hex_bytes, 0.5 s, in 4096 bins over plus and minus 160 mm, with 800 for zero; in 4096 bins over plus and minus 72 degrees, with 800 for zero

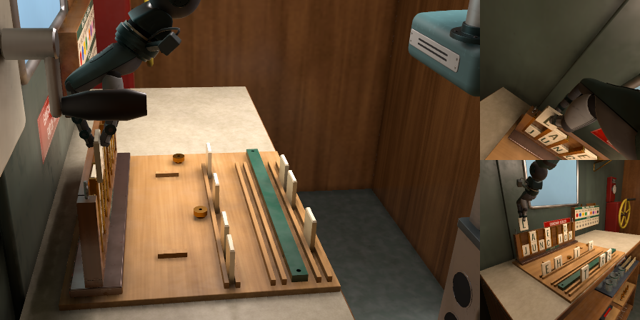R -197 343 777, 0 99 -14, -99 -2 -12, 0, tips 15 36 124, 16 54 126, 7 45 63. Base. Camera 597, 1 43 90, 100 -3 0

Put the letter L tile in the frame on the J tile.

7F085187D800800800FFF800800800800800800800800800800800800
